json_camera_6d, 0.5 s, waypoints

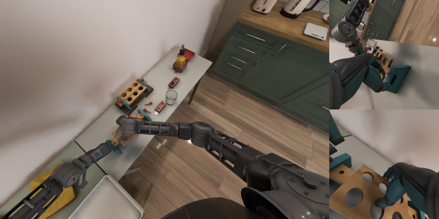R -264 115 746, 0 42 91, -78 -57 26, 65, tips 15 6 125, 24 86 126, 7 86 125, -10 43 56. L -339 228 648, -24 6 97, -83 51 -23, 14, tips 15 -27 124, 15 -67 125, 7 -44 74, -10 -40 66. Base. Camera 1655, 0 -43 -90
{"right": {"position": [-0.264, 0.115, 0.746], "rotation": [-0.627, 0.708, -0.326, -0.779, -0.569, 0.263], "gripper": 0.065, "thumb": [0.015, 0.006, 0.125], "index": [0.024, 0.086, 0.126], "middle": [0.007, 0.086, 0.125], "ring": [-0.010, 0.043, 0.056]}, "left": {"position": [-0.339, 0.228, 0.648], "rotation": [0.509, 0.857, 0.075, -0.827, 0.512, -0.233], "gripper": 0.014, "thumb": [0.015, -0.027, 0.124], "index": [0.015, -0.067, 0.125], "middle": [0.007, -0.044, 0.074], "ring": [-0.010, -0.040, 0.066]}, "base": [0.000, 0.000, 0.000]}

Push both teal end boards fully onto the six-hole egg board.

{"right": {"position": [-0.264, 0.115, 0.745], "rotation": [-0.629, 0.704, -0.330, -0.777, -0.569, 0.268], "gripper": 0.051, "thumb": [0.017, 0.027, 0.124], "index": [0.023, 0.077, 0.125], "middle": [0.007, 0.075, 0.123], "ring": [-0.011, 0.042, 0.057]}, "left": {"position": [-0.339, 0.250, 0.644], "rotation": [0.131, 0.991, -0.022, -0.989, 0.129, -0.073], "gripper": 0.015, "thumb": [0.015, -0.026, 0.125], "index": [0.016, -0.067, 0.125], "middle": [0.007, -0.044, 0.073], "ring": [-0.010, -0.041, 0.065]}, "base": [0.000, 0.000, 0.000]}
